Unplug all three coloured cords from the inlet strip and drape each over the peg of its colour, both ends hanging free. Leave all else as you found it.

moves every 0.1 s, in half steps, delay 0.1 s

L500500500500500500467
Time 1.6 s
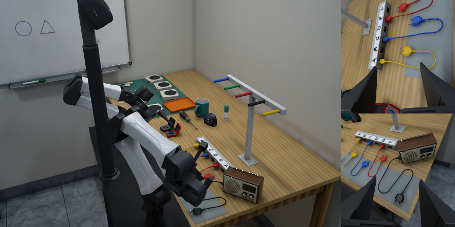C528 R517685482540565565572522434075 L482700590572564471432553449075

L502502498506504501500
L508504493514510501500
L517508487531524501500
L533508483553542500500
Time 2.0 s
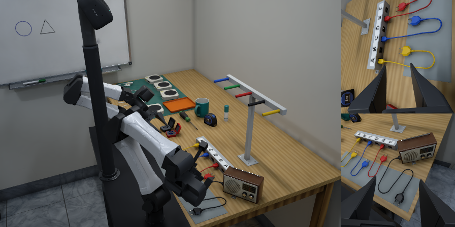C528 R517685482540565565572522434075 L482702589569566470430552451042

L554502477575556494500
L576500474590568489500
L595506470600574485500
L607518469603576486500
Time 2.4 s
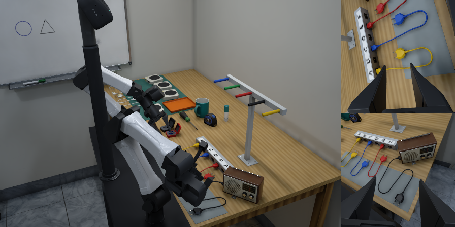C528 R517685482540565565572522434075 L486705582556578471418555487042

L613528470607576487500
L613536472607578487500
L605542480609578489500
L592550492610578494500
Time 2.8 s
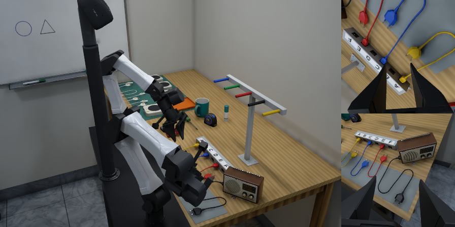C528 R517685482540565565572522434075 L502709574551585487425551542042

L579556505607574497500
L566560517602570502500
L554562526587558505500
L544558532567544505500
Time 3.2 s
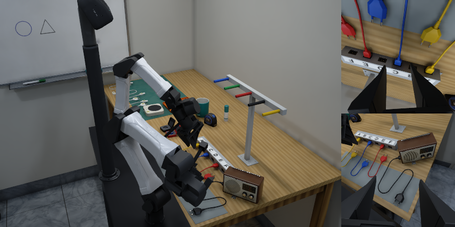C528 R517685482540565565572522434075 L515716570552585507447525581042

L538550533546528504500
L535542526531518501500
L538530515
L540518505
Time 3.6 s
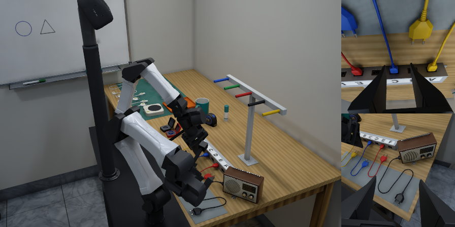C528 R517685482540565565572522434075 L517725574549585518459504591042

L536508502
hold
hold
hold
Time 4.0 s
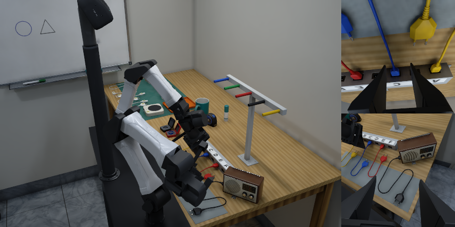C528 R517685482540565565572522434075 L519727574550584519461503592042

L526500504
L534504503
L544510504504498493500
L556516508507496489500
L564520514507496487500
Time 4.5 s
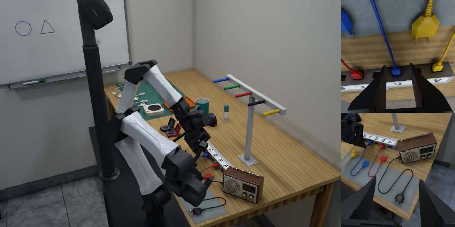C528 R517685482540565565572522434075 L520727574551584519461503592042

L569522520509496488500
L571520522509496488500
L566516519507496487500
L554510516
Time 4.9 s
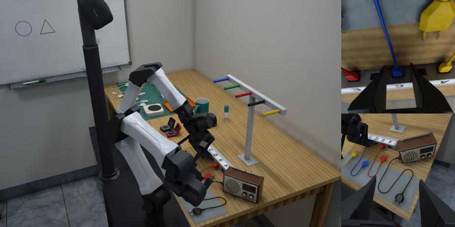C528 R517685482540565565572522434075 L526731575552583521460502592042

L540506513
hold
hold
L523502507503500495460
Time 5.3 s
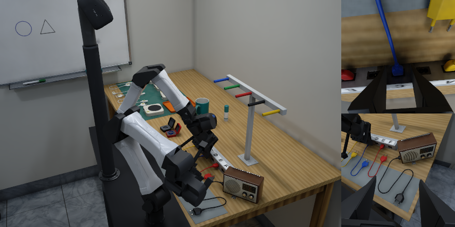C528 R517685482540565565572522434075 L530732577554581522459502591042

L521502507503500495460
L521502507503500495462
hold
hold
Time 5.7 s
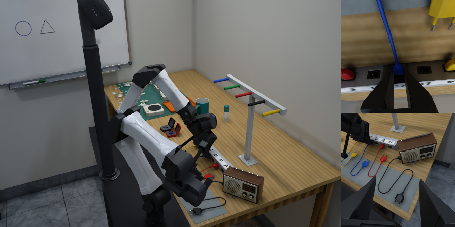C528 R517685482540565565572522434075 L530731575554581520461503592018

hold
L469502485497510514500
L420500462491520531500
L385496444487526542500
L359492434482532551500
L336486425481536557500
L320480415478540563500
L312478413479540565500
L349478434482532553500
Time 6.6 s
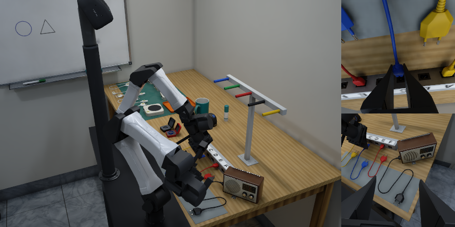C528 R517685482540565565572522434075 L519730568544589511470503595018

L395486473489516541500
L425484489493510529500
L447462490495506515500
L466434488495504503500
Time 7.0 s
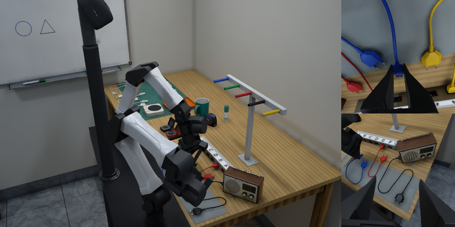C528 R517685482540565565572522434075 L505730562528596503479503598018

L482394482498502489500
L494362474500498480500
L504338472505496468500
L518320475507492459500
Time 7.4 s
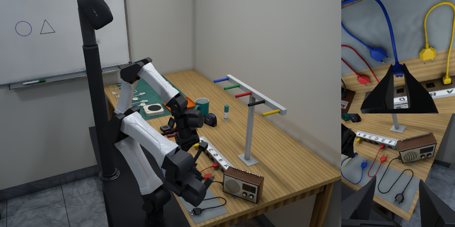C528 R517685482540565565572522434075 L502719560530595502481504598018

L521314490511488451500
L516316510515486452500
L509320535517484451500
L505322559519482451500
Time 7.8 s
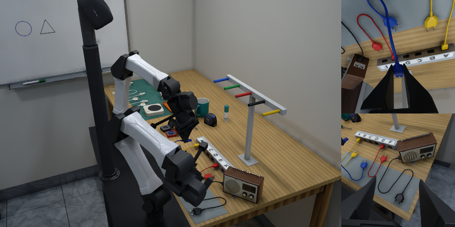C528 R517685482540565565572522434075 L506694555551586504481507598018

L503318580519482451500
L504312593517484451500
L505308599518486449500
L506308604520488449500
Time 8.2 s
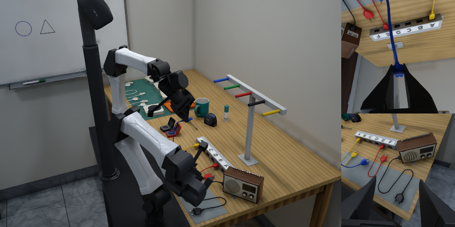C528 R517685482540565565572522434075 L507673561566575511476507597018

L507308608521488449500
L508312610523488450500
L508324604523488454500
L504342593522488458500
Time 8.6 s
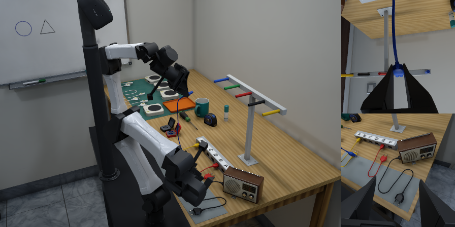C528 R517685482540565565572522434075 L509645574582554519473508596018

L502370572518492465500
L502398556514492472500
L502426537509494479500
L502446527
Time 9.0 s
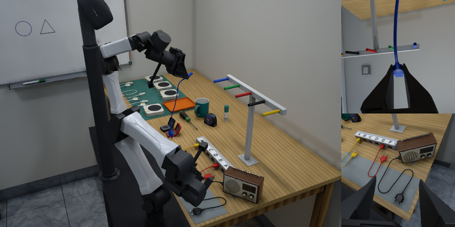C528 R517685482540565565572522434075 L509630582588541525471504596018

hold
hold
hold
hold
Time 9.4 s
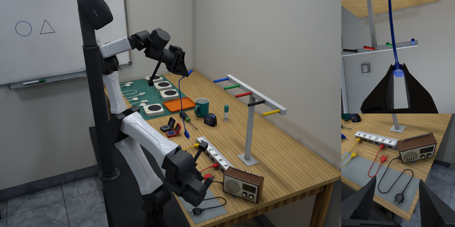C528 R517685482540565565572522434075 L509628583588540525471502596018

hold
hold
hold
hold
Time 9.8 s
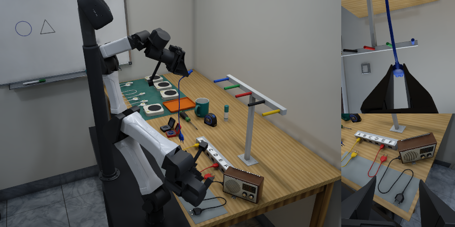C528 R517685482540565565572522434075 L509628583588540525471502596018

hold
hold
hold
hold
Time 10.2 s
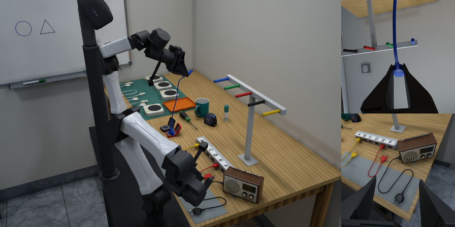C528 R517685482540565565572522434075 L509628583588540525471502596018

hold
hold
hold
hold
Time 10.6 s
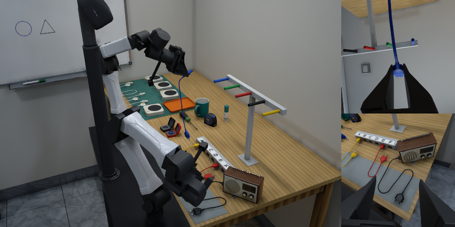C528 R517685482540565565572522434075 L509628583588540525471502596018

L506466518499494485500
L514466521500494484500
L528462529503492478500
L545462539506490473500
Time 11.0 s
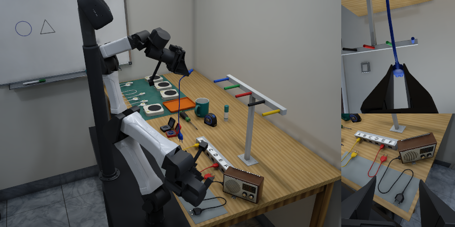C528 R517685482540565565572522434075 L510627584589538526471502596018

L566464545511488468500
L587466550514488464500
L610464551515490460500
L626462553514492456500
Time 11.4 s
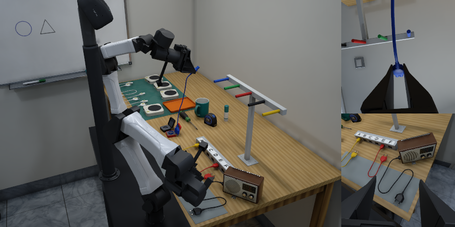C528 R517685482540565565572522434075 L518626590590528532467500594018

L641466546514496456500
L652480536516500456500
L651488532517502459500
L641488531518502457500
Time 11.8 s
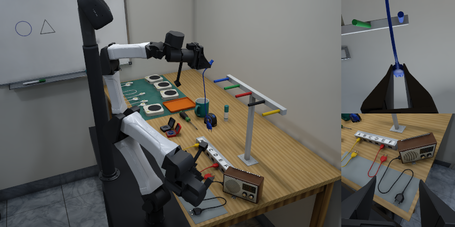C528 R517685482540565565572522434075 L535624599591511539460500592018

L622482531516502456500
L599474532514500454500
L565474539514500456500
L535476547512500457500
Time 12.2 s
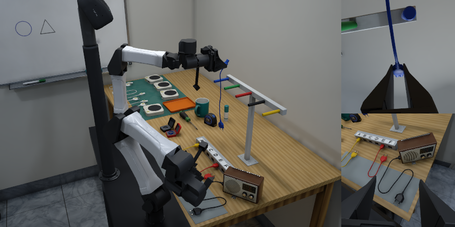C528 R517685482540565565572522434075 L552626605591495541459499591018

L502484564510500465500
L481490576507502471500
L467498577503504476500
L452496567503506476500
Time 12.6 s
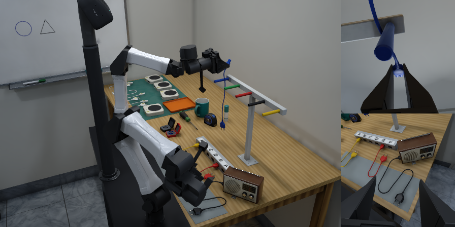C528 R517685482540565565572522434075 L554630614589484543457500590018

L445492543500506473500
L446502521
L458526505497504479500
L472550498492504482500
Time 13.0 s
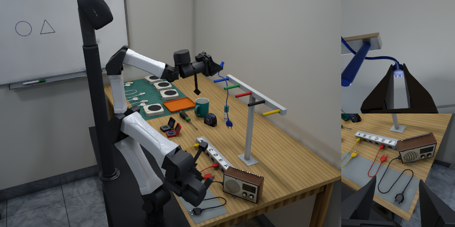C528 R517685482540565565572522434075 L547635621588480542457501590018

L484566500480504481500
L491578502464504476500
L500586502450508475500
L507602504438512476500
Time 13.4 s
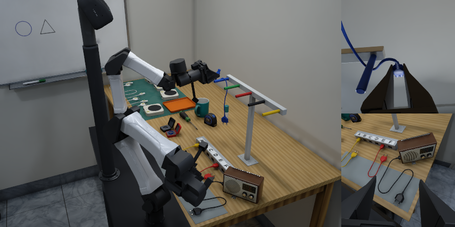C528 R517685482540565565572522434075 L544645621588477542459510591018

L511616505416520479500
L512620501394530480500
L515616497373542480500
L516608493359550479500
